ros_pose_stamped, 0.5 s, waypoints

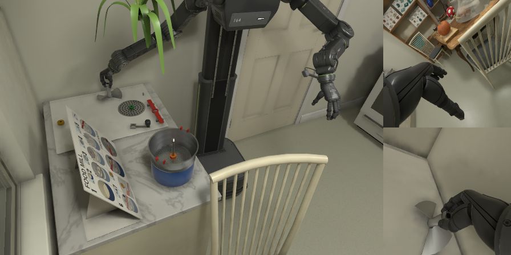R -138 -638 87, 0 0 -100, -71 -71 1, 15, tips 13 23 105, 20 50 106, 5 52 106, -8 34 56, -17 33 50. L 533 159 256, 0 0 -100, -100 0 0, 81, tips 13 10 103, 18 -89 104, 3 -89 105, -11 -90 102, -24 -88 86. Base. Camera 1179 -667 898, -70 28 -65, 33 94 6
right_pose: {position: {x: -0.1375, y: -0.6377, z: 0.0870}, orientation: {x: 0.924, y: -0.383, z: -0.001, w: 0.003}}
right_gripper: {position: 0.0154}
right_thumb: {thumb_x: 0.0128, thumb_y: 0.0231, thumb_z: 0.1048}
right_index: {index_x: 0.0200, index_y: 0.0502, index_z: 0.1055}
right_middle: {middle_x: 0.0051, middle_y: 0.0521, middle_z: 0.1055}
right_ring: {ring_x: -0.0084, ring_y: 0.0339, ring_z: 0.0558}
right_little: {little_x: -0.0175, little_y: 0.0329, little_z: 0.0503}
left_pose: {position: {x: 0.5327, y: 0.1590, z: 0.2564}, orientation: {x: 0.707, y: -0.707, z: -0.001, w: 0.000}}
left_gripper: {position: 0.0806}
left_thumb: {thumb_x: 0.0126, thumb_y: 0.0103, thumb_z: 0.1033}
left_index: {index_x: 0.0178, index_y: -0.0890, index_z: 0.1043}
left_middle: {middle_x: 0.0033, middle_y: -0.0895, middle_z: 0.1053}
left_ring: {ring_x: -0.0106, ring_y: -0.0901, ring_z: 0.1021}
left_little: {little_x: -0.0237, little_y: -0.0878, little_z: 0.0858}
base: {forward: 0.0000, left: 0.0000, turn_left: 0.000}

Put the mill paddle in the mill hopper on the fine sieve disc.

right_pose: {position: {x: -0.0934, y: -0.6229, z: 0.1665}, orientation: {x: 0.951, y: -0.308, z: 0.000, w: 0.002}}
right_gripper: {position: 0.0004}
right_thumb: {thumb_x: 0.0147, thumb_y: 0.0466, thumb_z: 0.0971}
right_index: {index_x: 0.0181, index_y: 0.0412, index_z: 0.1017}
right_middle: {middle_x: 0.0045, middle_y: 0.0401, middle_z: 0.1005}
right_ring: {ring_x: -0.0083, ring_y: 0.0339, ring_z: 0.0514}
right_little: {little_x: -0.0167, little_y: 0.0330, little_z: 0.0470}
left_pose: {position: {x: 0.5326, y: 0.1590, z: 0.2565}, orientation: {x: 0.707, y: -0.707, z: 0.000, w: 0.000}}
